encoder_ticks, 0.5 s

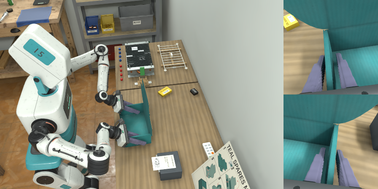R joints 96 36 -121 128 -158 75 -70, 514 -123 32, 78 5 -62, 7 -100 0, 26. L joints 95 31 -120 128 -155 83 -65, 506 121 31, 79 2 -62, 3 -100 0, 26. Torso joints 280. Base. Camera 468 -977 1212, 5 72 -69, 99 -12 -5
3136,2455,674,3505,246,2906,1248,26,3129,2401,684,3500,283,2991,1309,26,280,0,0,2048

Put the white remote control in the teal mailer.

3306,2480,779,3518,649,2889,1100,26,3269,2453,823,3521,652,2964,1153,26,280,0,0,2048
